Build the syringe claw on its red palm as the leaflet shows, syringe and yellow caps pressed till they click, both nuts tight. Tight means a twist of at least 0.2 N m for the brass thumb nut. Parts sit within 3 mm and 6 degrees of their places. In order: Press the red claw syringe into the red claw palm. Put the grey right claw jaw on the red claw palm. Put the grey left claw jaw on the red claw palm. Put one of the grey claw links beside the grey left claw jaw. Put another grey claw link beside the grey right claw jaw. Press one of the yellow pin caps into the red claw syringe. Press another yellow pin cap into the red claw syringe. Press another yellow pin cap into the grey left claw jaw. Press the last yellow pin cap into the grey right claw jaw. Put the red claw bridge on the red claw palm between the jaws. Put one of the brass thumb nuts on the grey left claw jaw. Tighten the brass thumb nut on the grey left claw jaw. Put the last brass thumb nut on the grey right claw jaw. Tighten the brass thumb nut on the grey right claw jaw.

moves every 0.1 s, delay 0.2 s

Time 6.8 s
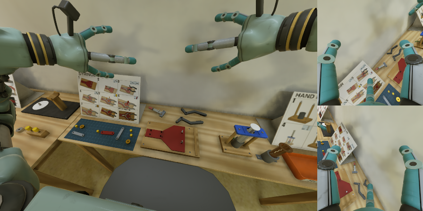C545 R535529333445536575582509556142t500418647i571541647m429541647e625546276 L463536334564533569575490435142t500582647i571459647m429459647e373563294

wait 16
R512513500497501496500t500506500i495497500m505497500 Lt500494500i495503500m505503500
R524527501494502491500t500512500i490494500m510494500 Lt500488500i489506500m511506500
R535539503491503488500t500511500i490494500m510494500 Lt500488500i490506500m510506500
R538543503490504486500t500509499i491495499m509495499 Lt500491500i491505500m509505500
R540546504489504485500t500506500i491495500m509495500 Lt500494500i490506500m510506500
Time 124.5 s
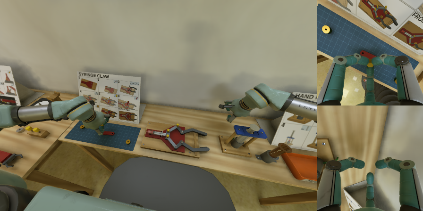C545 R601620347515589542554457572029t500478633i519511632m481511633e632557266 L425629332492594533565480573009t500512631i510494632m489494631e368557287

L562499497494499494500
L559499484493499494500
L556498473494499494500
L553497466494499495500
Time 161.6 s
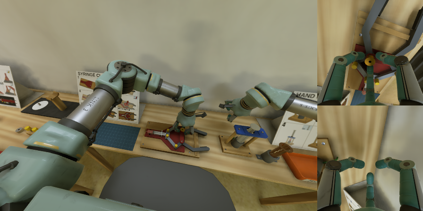C545 R600619347515589542554457572029t500478633i519511632m481511633e632556265 L531634328500600500577500436032t500524646i521488646m479488647e464552327

L499499499501437500500e498515501
L499499499500437500500
L499499499500437500500
L499499499500437500500i501500501
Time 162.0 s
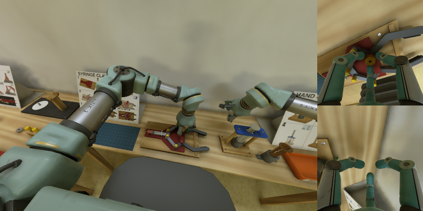C545 R600619347515589542554457572029t500478633i519511632m481511633e632556265 L531634328500600500599500513032t500524646i521488646m479488647e463557328

L499499499501437500500
L499499499501437500500
L499498499500436500500
L499499499500436500500
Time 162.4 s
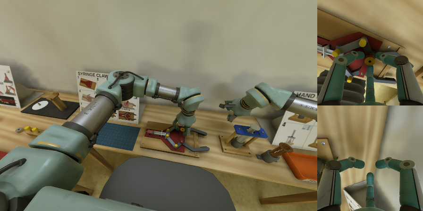C545 R600619347515589542554457572029t500478633i519511632m481511633e632556265 L531634329500600500557500582033t500524646i522488647m479488647e462562328

L499499499500437500500e499520498
L499499499500437500500
L499499499500437500500
L498499499501437500500
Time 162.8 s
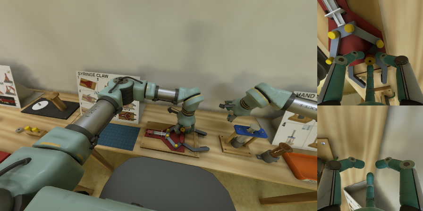C545 R600619347515589542554457572029t500478633i519511632m481511633e632556265 L531635328500600500478500597033t500524646i522488647m479488647e461569327

L499498499501437500500
L499498499500437500500
L499499499500437500500t500495500i494503500m505503500
L499499499500437500500
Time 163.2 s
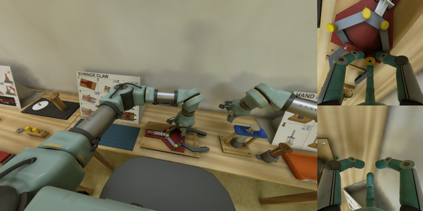C545 R600619347515589542554457572029t500478633i519511632m481511633e632556265 L531635329500600500413500549033t500524646i522488647m479488647e461575326

L499499498500449500500
L499499499500471500500t500497499i495503498m504502498
Lt500493497i489506494m510506495
Lt500492496i489506494m511507494
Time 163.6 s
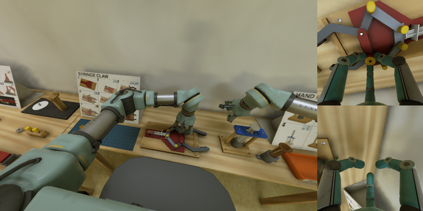C545 R600619347515589542554457572029t500478633i519511632m481511633e632556265 L531635328500600500401500485023t500520646i517491647m483490647e461580325

Lt500492496i489506494
L498498499501504500500t500491496i488506494m511508494
L498498499500523500500t500490496i487507493m512509493
L499498499500545500500i486508492m513510492
